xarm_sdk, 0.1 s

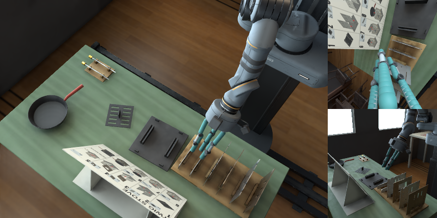R 558 -65 965, 54 -7 -84, -49 -84 -25, 32. Base. Camera 970 25 1960, -42 -25 -87, -57 82 3
arm.set_servo_cartesian([558.0, -65.3, 964.8, -163.6, -28.9, -38.6])
arm.set_gripper_position(211)
base.move(0.0, 0.0, 0.0)

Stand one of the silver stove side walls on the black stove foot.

arm.set_servo_cartesian([547.9, -43.3, 964.8, -166.7, -33.4, -29.5])
